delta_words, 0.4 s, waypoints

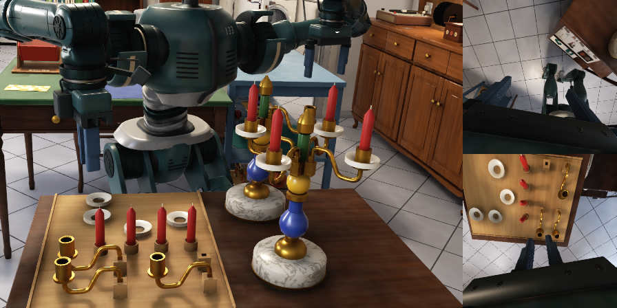R -202 326 780, 2 100 1, 49 0 -87, 23. L 268 291 1399, 0 100 0, -82 0 -57, 110. Base. Camera 543, 2 36 93, 100 -7 0

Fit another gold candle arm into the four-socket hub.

R right 2 down 114 near 3 cw 19 L right 0 B500500500
